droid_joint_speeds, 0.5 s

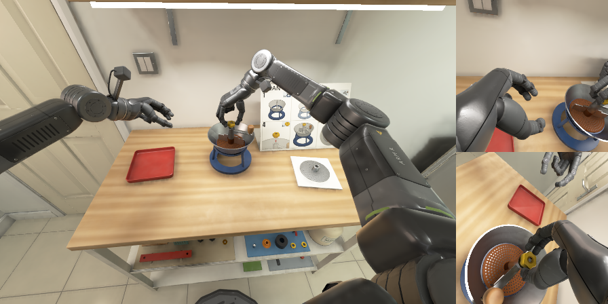R joints 91 37 -76 57 112 -80 -56, 595 -229 199, 0 -1 -100, 27 96 -1, 30, tips 14 24 124, 24 69 126, 6 69 125, -10 42 56, -22 41 52. L joints 93 29 -85 80 88 -40 62, 614 -10 243, -6 -70 -71, -100 9 0, 40, tips 15 -19 124, 24 -74 125, 7 -75 125, -10 -41 66, -21 -39 60. Torso joints 314. Base. Head -20 41. Camera 87 -29 551, 69 -26 -68, -34 -94 1

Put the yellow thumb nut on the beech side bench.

[0.25, 0.27, -0.44, 0.85, -0.99, 0.52, 2.40, 0.67, 0.000, 0.000, 0.000, 0.000, 0.002, 0.000, 0.000, 0.000, 0.000, 0.000, -0.003, 0.013, 0.001, -0.002, 0.010, 0.01, 0.00, 0.00, -0.01, 0.01, -0.01, -0.01, 0.58, 0.000, 0.000, 0.000, 0.000, 0.000, 0.000, 0.000, 0.000, 0.000, 0.000, 0.000, 0.000, 0.000, 0.000, 0.000, -0.004, 0.000, 0.000, 0.000, 0.00, 0.00]
